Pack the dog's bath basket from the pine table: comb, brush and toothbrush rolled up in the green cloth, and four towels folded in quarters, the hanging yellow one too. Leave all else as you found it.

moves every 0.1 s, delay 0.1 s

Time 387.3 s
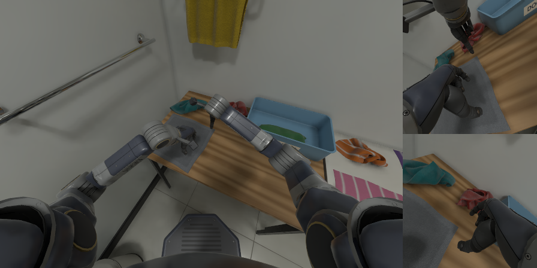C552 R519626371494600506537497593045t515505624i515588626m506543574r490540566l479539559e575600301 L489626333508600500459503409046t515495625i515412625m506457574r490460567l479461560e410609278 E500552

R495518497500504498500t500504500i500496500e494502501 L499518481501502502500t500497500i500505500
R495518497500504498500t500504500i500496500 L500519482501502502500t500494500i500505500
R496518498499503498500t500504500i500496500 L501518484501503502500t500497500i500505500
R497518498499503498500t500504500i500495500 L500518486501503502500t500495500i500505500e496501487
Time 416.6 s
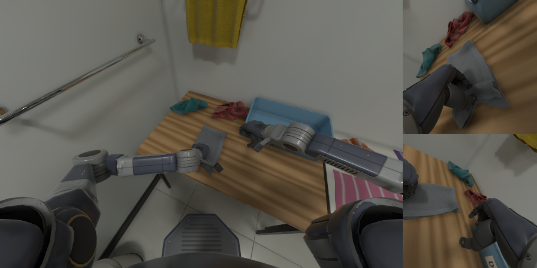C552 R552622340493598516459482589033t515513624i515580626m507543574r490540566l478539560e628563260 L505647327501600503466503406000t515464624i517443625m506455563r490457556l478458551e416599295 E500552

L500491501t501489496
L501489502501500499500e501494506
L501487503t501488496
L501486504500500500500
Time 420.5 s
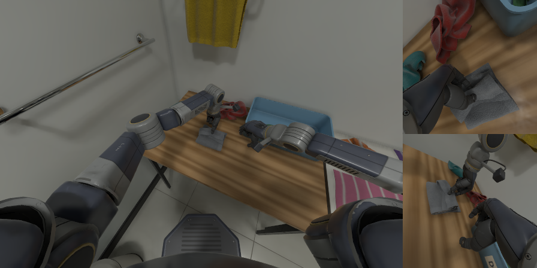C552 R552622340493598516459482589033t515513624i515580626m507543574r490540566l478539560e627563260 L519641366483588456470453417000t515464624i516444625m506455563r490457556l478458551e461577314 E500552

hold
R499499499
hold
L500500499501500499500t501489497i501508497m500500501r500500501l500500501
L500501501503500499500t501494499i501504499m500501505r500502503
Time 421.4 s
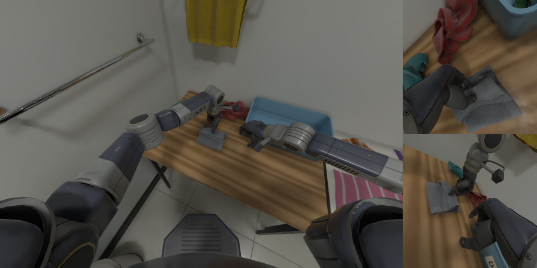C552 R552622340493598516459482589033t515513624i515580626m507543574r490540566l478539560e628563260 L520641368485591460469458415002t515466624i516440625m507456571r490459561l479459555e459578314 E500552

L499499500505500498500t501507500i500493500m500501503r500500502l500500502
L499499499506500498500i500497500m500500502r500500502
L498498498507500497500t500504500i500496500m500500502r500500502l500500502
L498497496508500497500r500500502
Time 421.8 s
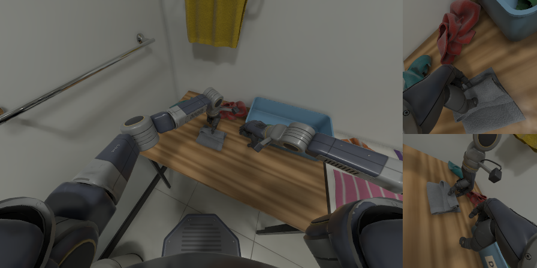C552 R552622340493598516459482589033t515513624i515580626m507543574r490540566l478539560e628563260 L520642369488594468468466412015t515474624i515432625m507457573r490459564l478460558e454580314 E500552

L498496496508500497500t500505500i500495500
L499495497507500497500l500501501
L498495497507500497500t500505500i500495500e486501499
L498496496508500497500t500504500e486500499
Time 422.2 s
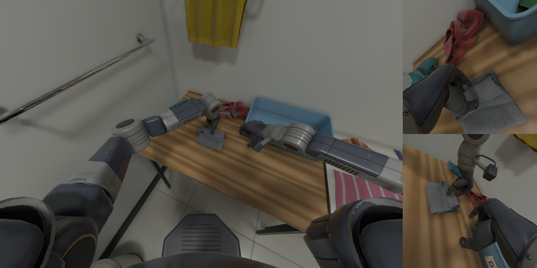C552 R552622340493598516459482589033t515513624i515580626m507543574r490540566l478539560e628563260 L520640368492597479467478408022t515479624i515427625m507457575r490460566l478460559e447582313 E500552

L498496495508500497500t500505500i500495500l501500500e486502498
L498495493509500497500t500504500e486506496
L496495492510500497500t500505500i500495500e484508495
L496495491510500496500t500504500
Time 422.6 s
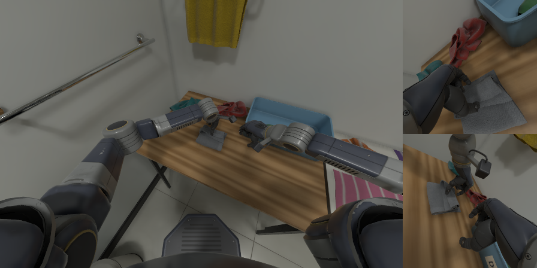C552 R552622340493598516459482589033t515513624i515580626m507543574r490540566l478539560e628563260 L519639367497600492466491406030t515484624i515422625m507457575r490460566l479461560e440584312 E500552

L495496488509500496500t500505500i500495500
L495494487510500496500t500504500
L496495490508500497500
L498498495
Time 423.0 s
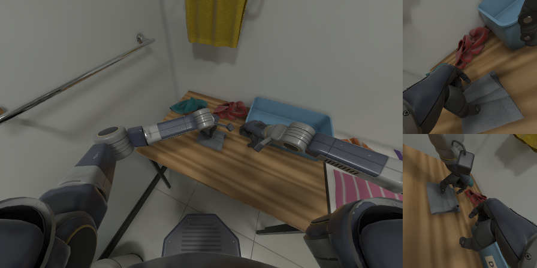C552 R552622340493598516459482589033t515513624i515580626m507543574r490540566l478539560e628563260 L518637363502600507466507406038t515489624i515416625m507457575r490459566l479461560e432588309 E500552

L499500498
hold
hold
R491500499500504500500t500501500i500499500 L483491507502499500500
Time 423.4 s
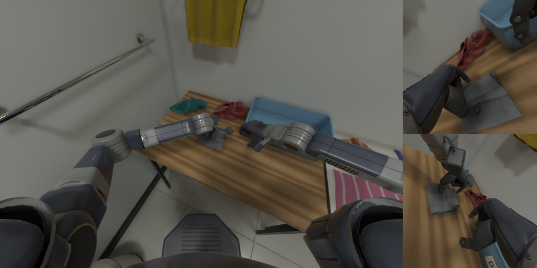C552 R552622340493598516459482589033t515513624i515580626m507543574r490540566l478539560e628563260 L517636362504599510466511406039t515490624i515416625m507457575r490459566l479461560e431589308 E500552

R484501500500509500500e493523516 L467484515504497499500e476493495
R480502501500512500500t501506499i501494499m500500499r500500499l501500499 L462482519504496498500
R480502502501512500500t500502500i500498500m499500500r501500500l501500500 L464483518504497498500
R481503502501511500500t500504500i500496500r500500499 L466484517505497499500
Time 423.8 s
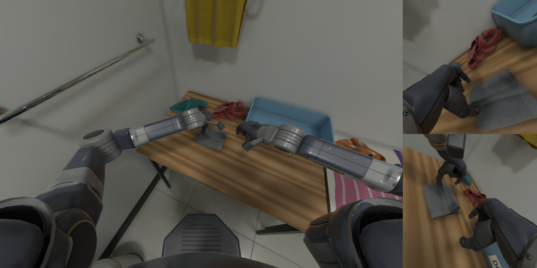C552 R547622340494598517469482593030t515515624i515578626m507543574r490540566l479539559e625571265 L507631368504599514470515406039t515491624i515416625m507457575r490459566l479461560e422587306 E500552

R481504502501511500500t500499500i499500500m500500501r500500501 L467486515505496499500e479496491
R480505503501512500500t500500501 L469489515504496499500e482497491
R479506503501512500500t500499500i500501500 L471492514504497499500e484498491
R479507504501511499500 L473494513504497499500e486500491
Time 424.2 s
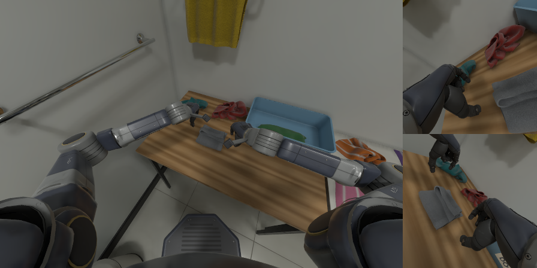C552 R539624342497598519486481597028t515517624i515576625m506543574r490540566l479539560e617583276 L493625375505598521475522406039t515490624i515416625m507457575r490459566l479461560e413585302 E500552

R479508505500512499500 L475495513505497499500e488501491
R478509505500512500500 L476496513505497499500e489502491
R478510505501512500500 L476497512505497499500e490502491
R478512505501512500500 L477497511505497499500
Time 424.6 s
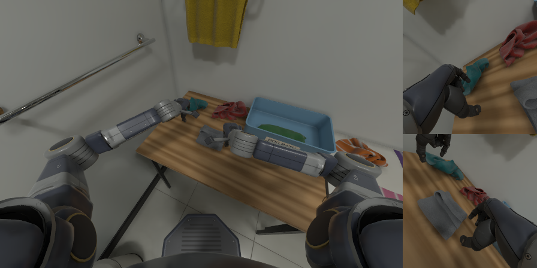C552 R530628344500598519504481598028t515517624i515576625m506543574r490540566l479539560e605590288 L482623382506596528479529406039t515491624i515416625m507457575r490459566l479461560e408586298 E500552

R477513506501512500500 L478497511505497499500
R477515506501513499500 L480498510504497499500
R476516506501513499500e461509518 L482498509504498499500
R476517507501512500500e462507515 L483498509505498499500
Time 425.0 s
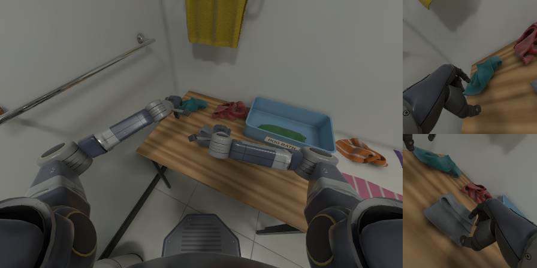C552 R520634347505598520522480595028t515517624i515577625m506543574r490540566l479539560e589597297 L472622387506594535484535408039t515491624i515416625m507457575r490459566l479461560e404587294 E500552

R478515507501511500500e464507511 L485499508505497499500
R486509503500507500500e477505505 L491499505
R496503500e493501502 L498499501
hold
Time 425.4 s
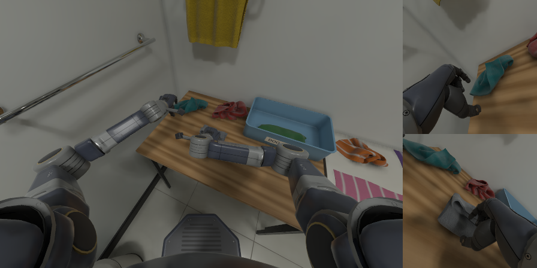C552 R511640350508598519537479591028t515517624i515576625m506543574r490540566l479539560e575600301 L466622391506591540488541409039t515491624i515416625m507457575r490459566l479461560e403589291 E500552

hold
hold
hold
R500499500
R501499501
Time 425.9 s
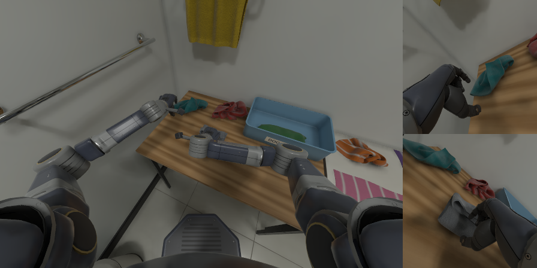C552 R511640350508598519537479591028t515517624i515577625m506543574r490540566l479539560e575599302 L466621391506591540488541409039t515491624i515416625m507457575r490459566l479461560e403589291 E500552

hold
hold
hold
R500505499
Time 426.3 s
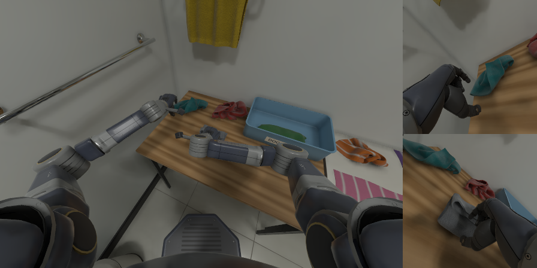C552 R511640350508598519537479591028t515517624i515577625m506543574r490540566l479539560e575599302 L466621391506591540488541409039t515491624i515416625m507457575r490459566l479461560e403589291 E500552

R500511499
R500512499
R501509499
R501507499
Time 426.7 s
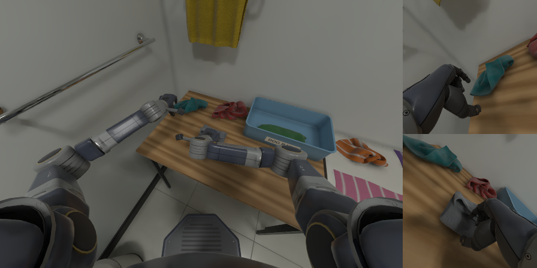C552 R511644350508598519537479591028t515517624i515577625m506543574r490540566l479539560e575601301 L466621391506591540488541409039t515491624i515416625m507457575r490459566l479461560e403589291 E500552

R501506499
R500504499
R500503499
Rt500501500
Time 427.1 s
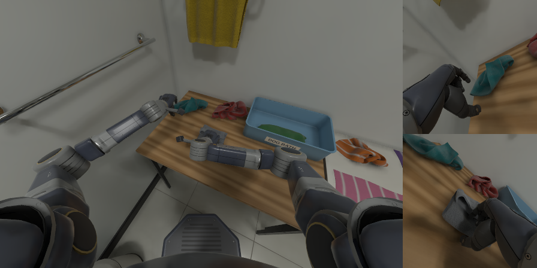C552 R511647350508598519537479591028t515517624i515576625m506543574r490540566l479539560e575602300 L466621391506591540488541409039t515491624i515416625m507457575r490459566l479461560e403589291 E500552

hold
hold
R501502500501500500500t500502500i500497500r500500499
R501502501503500499500t501507499i501493499m500500498r500500498l500500498
R502503501503500499500t501511499i501489498m500500497r500500497l500500497
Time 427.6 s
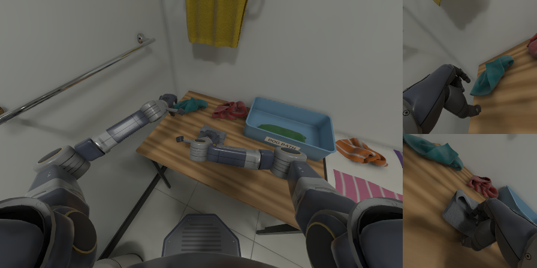C552 R511647351508598520537478590027t515518624i515576625m506543574r490540566l479539560e575602300 L466621391506591540488541409039t515491624i515416625m507457575r490459566l479461560e403589291 E500552

R501502501502500499500t501508499i501492499m500500497r500500497
R501501500502500499500t501509499i501490499m500500497r500500497l501500497
R501501500503500499500t500507499i501491499m500500497r500500497
R501501500503500499500t500507499i501491498m500500497r500500497l501501498
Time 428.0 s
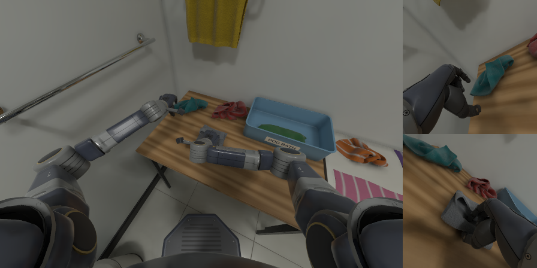C552 R512647351509597524536474590013t516527623i516568625m506543570r490540562l479539556e574602300 L466622391506591540488541409039t515491624i515416625m507457575r490459566l479461560e403589291 E500552

R501501500502500499500t500507499i501492498m500500497r500500497l500500498
R501501500502500499500t500505499i500493498m500500497l500500498
R501501500503500498500m500500497r500501497l500500498
R501501500504500498500t500504500i501494499m500500497l500501498
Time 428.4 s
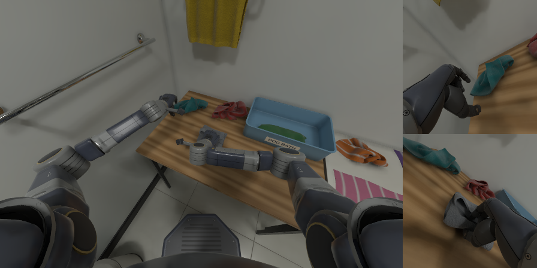C552 R512647352511595528536470588004t516534622i516562623m507543566r490540559l479540553e574602300 L466621391506591540488541409039t515491624i515416625m507457575r490459566l479461560e403589291 E500552

R501501500504500499500i501494499m500501498e499497502
R501501500504500499500t500504499m500501498r499501499l500501499
R501501501503500498500t500505499i501493499m500501499l500501499
R502501501m500501499r500501499
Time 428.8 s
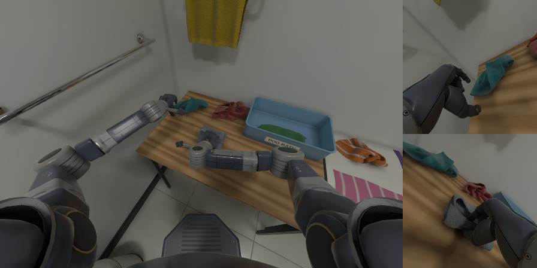C552 R512647353513593534535464586003t516535622i516561624m507544563r490541557l479541551e574602300 L466622391506591540488541409039t515491624i515416625m507457575r490459566l479461560e403589291 E500552

R502500501t500505499r500502499
Rt500506499i500493498
R501501500
Ri501492498
Rt500507498
hold
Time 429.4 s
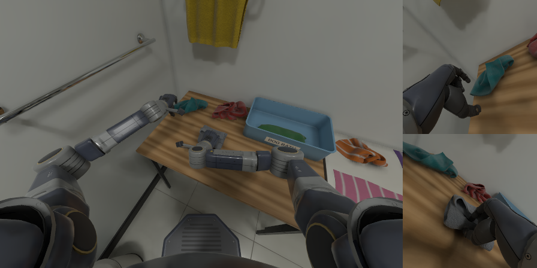C552 R513647354514593535534463586002t516535623i516560625m507545562r490543556l478541551e573601301 L466622391506591540488541409039t515491624i515416625m507457575r490459566l479461560e403589291 E500552

Ri501491497
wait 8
R501495500
R502489501
R502484503
R503481504
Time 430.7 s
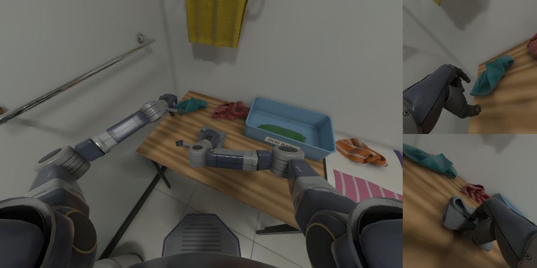C552 R513645354514593534534463586002t516535623i516559624m507545562r490543556l478541551e574601301 L466622391506591540488541409039t515491624i515416625m507457575r490459566l479461560e403589291 E500552

R504478506
R505475509499500501500e505488507
R507471512e506485508
R509470513499500501500e507485507
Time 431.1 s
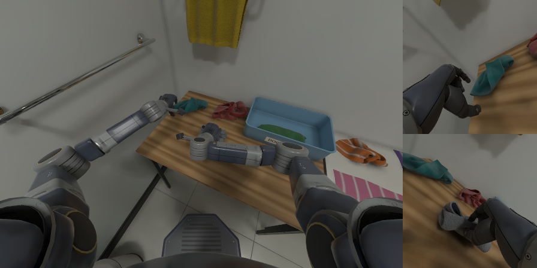C552 R514636357514593534535464586002t516535623i516559624m507545562r490543556l478541551e575597303 L466622391506591540488541409039t515491624i515416625m507457575r490459566l479461560e403589291 E500552

R509469512e506485507
R509470510499500500500e506486506
R509471507t500508498e505487505
R510472504500501500500e506488504
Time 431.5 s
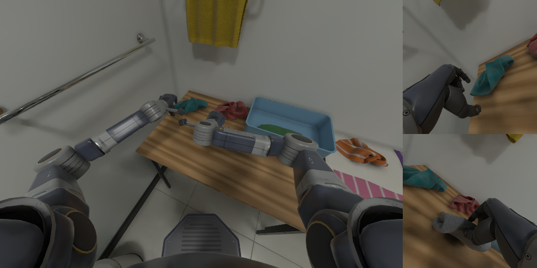C552 R518623363513594532535465587002t516535623i516559624m507545562r490543556l478541551e579591306 L466622391506591540488541409039t515491624i515416625m507457575r490459566l479461560e403589291 E500552

R512473502e508487503
R514473500
R516474498
R518475498500501500500
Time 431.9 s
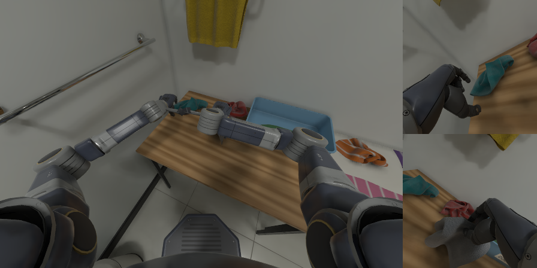C552 R523611364513594532536465587001t516536623i516559624m507545562r490543556l478541551e582585307 L466622391506591540488541409039t515491624i515416625m507457575r490459566l479461560e403589291 E500552

R519478498
R519480498
R520482497
R522484497501501500500e517493493
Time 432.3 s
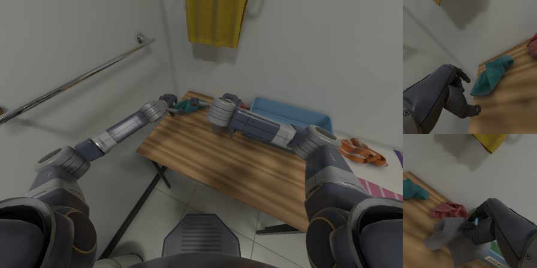C552 R531601363513594532537466587001t515536623i516559624m507545562r490543556l478541551e588582305 L466622391506591540488541409039t515491624i515416625m507457575r490459566l479461560e403589291 E500552

R525485496e519493491
R527486495501501499500e520495489
R529488494e521497486
R530489494501501499500e524498483
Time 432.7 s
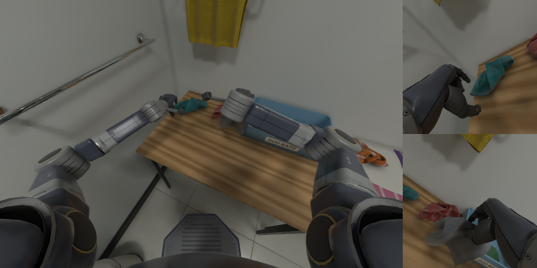C552 R542595362514593533537464586001t515536623i516559624m507545562r490543556l478541551e596580301 L466622391506591540488541409039t515491624i515416625m507457575r490459566l479461560e403589291 E500552

R532491493e524499480
R531493493501500500500e522501478
R519495495501500500500
R506498498
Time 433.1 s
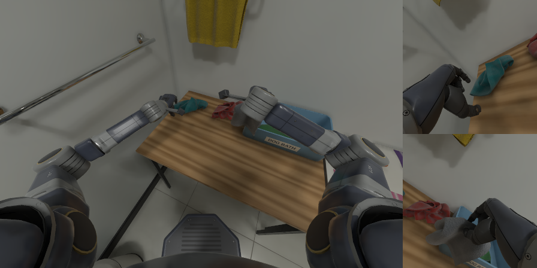C552 R555591360515593534538463585001t515536623i516559624m507545562r490543556l478541551e607579293 L466622391506591540488541409039t515491624i515416625m507457575r490459566l479461560e403589291 E500552

hold
hold
hold
hold
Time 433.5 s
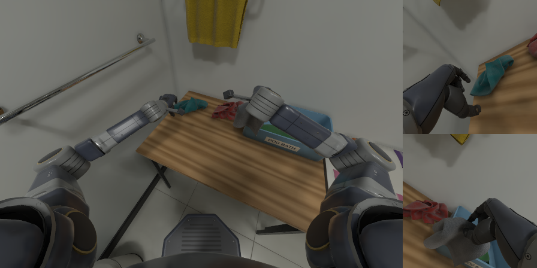C552 R557591360515593534538463585001t515536623i516559624m507545562r490543556l478541551e608579291 L466622391506591540488541409039t515491624i515416625m507457575r490459566l479461560e403589291 E500552

R500499498
hold
hold
hold
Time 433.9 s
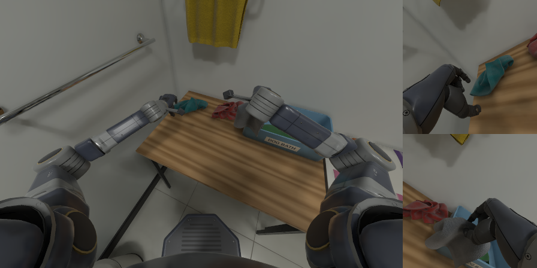C552 R557591359515593534538463585001t515536623i516559624m507545562r490543556l478541551e608579291 L466622391506591540488541409039t515491624i515416625m507457575r490459566l479461560e403589291 E500552

hold
hold
hold
hold
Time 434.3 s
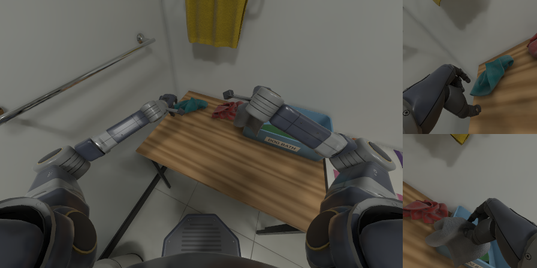C552 R557591359515593534538463585001t515536623i516559624m507545562r490543556l478541551e608579291 L466622391506591540488541409039t515491624i515416625m507457575r490459566l479461560e403589291 E500552

hold
hold
hold
hold
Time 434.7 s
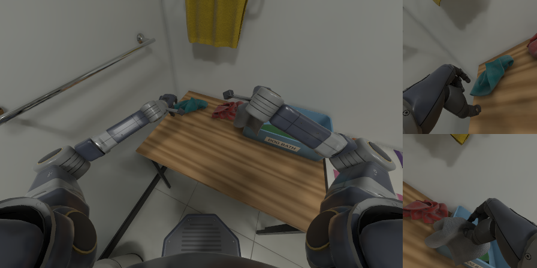C552 R557591359515593534538463585001t515536623i516559624m507545562r490543556l478541551e608579291 L466622391506591540488541409039t515491624i515416625m507457575r490459566l479461560e403589291 E500552

hold
hold
hold
hold
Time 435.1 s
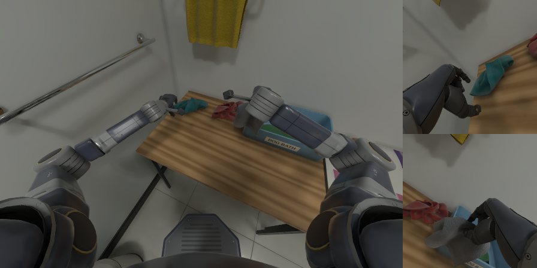C552 R557591359515593534538463585001t515536623i516559624m507545562r490543556l478541551e608579291 L466622391506591540488541409039t515491624i515416625m507457575r490459566l479461560e403589291 E500552

hold
hold
hold
hold
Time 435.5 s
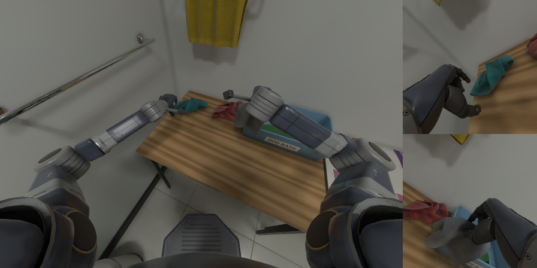C552 R557591359515593534538463585001t515536623i516559624m507545562r490543556l478541551e608579291 L466622391506591540488541409039t515491624i515416625m507457575r490459566l479461560e403589291 E500552

hold
hold
hold
hold
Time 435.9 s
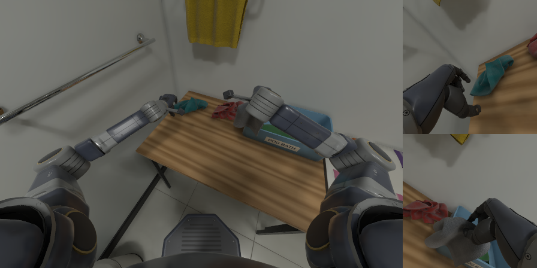C552 R557591359515593534538463585001t515536623i516559624m507545562r490543556l478541551e608579291 L466622391506591540488541409039t515491624i515416625m507457575r490459566l479461560e403589291 E500552

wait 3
R516495502
R532491506501500500500
R539490508501501500500e519498477
R538491508e517496479
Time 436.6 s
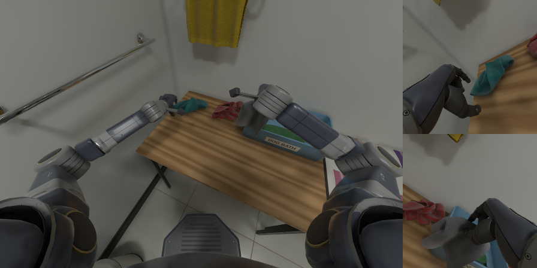C552 R564589361515593534538462585001t515536623i516559624m507545562r490543556l478541551e611580287 L466622391506591540488541409039t515491624i515416625m507457575r490459566l479461560e403589291 E500552

R537492507e514498479
R536493507501500500500e512500479
R536494507e510500481
R536496506501501499500e508502483
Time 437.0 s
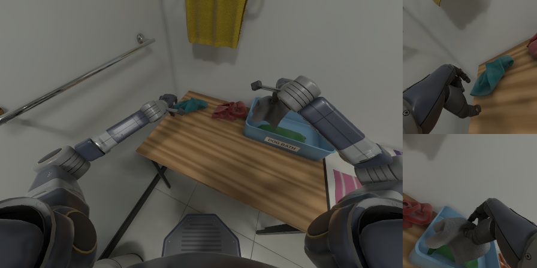C552 R580586365516592535538462584001t515536623i516559624m507545562r490543556l478541551e618579278 L466622391506591540488541409039t515491624i515416625m507457575r490459566l479461560e403589291 E500552

R536496506e507501484
R536497507e507500484
R536498507e506500486
R535500506501500500500e504501488
